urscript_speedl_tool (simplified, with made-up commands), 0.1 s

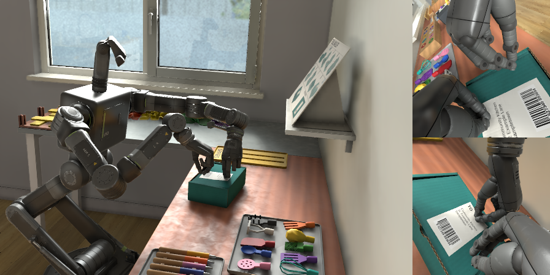R 12 616 1521, 3 100 2, 99 -3 12, 0, tips 15 41 125, 24 51 125, 7 52 126, -10 40 66, -22 39 60. L 106 642 1550, 0 100 -1, 19 1 98, 0, tips 14 -43 123, 19 -50 125, 5 -47 123, -10 -43 56, -22 -42 51. Base. Camera 731, 1 30 95, 100 -4 0

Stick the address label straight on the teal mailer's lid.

right: speedl(in_tool([-0.088, 0.018, 0.003, -0.10, 0.05, -1.06]), a=5)
right: rq_move(255)
right: set_thumb([0.005, 0.054, -0.018])
right: set_index([-0.005, -0.028, -0.010])
right: set_middle([-0.005, -0.032, -0.012])
right: set_ring([0.001, 0.000, -0.021])
right: set_little([0.008, 0.005, -0.020])
left: speedl(in_tool([0.000, 0.000, 0.000, 0.00, 0.00, 0.00]), a=5)
left: rq_move(255)
left: set_thumb([0.000, 0.000, 0.000])
left: set_index([0.000, 0.000, 0.000])
left: set_middle([0.000, 0.000, 0.000])
left: set_ring([0.000, 0.000, 0.000])
left: set_little([0.000, 0.000, 0.000])
set_base([0.000, 0.000, 0.00])
